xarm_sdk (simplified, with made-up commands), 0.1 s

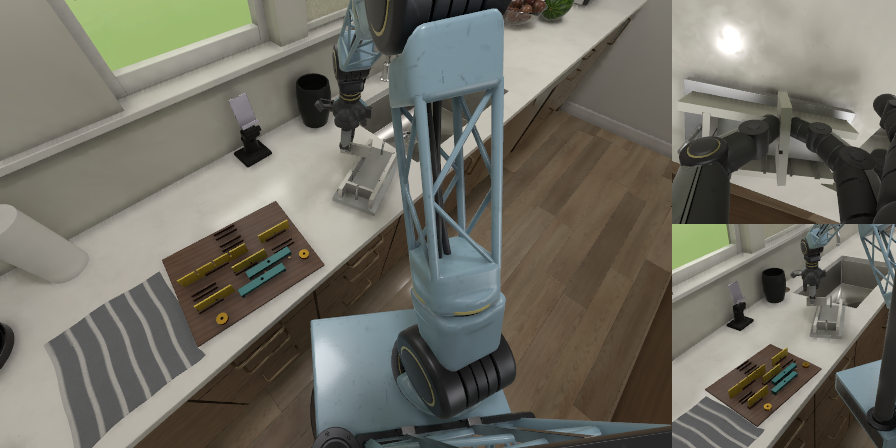R 740 74 1055, 9 -3 -100, 93 -35 10, 3, tips 0 -14 175, 30 95 176, 0 12 177, -30 108 171. Camera 11 196 1676, 55 -6 -83, -11 -99 0
arm.set_servo_cartesian([739.5, 74.4, 1054.9, 174.5, -0.2, 69.4])
arm.set_gripper_position(16)
arm.move_thumb(0.0, -14.1, 174.7)
arm.move_index(30.3, 95.1, 175.6)
arm.move_middle(0.0, 12.0, 177.2)
arm.move_ring(-30.3, 107.5, 170.7)

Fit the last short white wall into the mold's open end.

arm.set_servo_cartesian([772.2, 12.0, 1053.1, 174.1, 0.3, 63.2])
arm.set_gripper_position(0)
arm.move_thumb(0.0, 11.6, 160.6)
arm.move_index(30.3, 95.2, 175.5)
arm.move_middle(0.0, -27.8, 152.0)
arm.move_ring(-30.3, 108.2, 169.6)
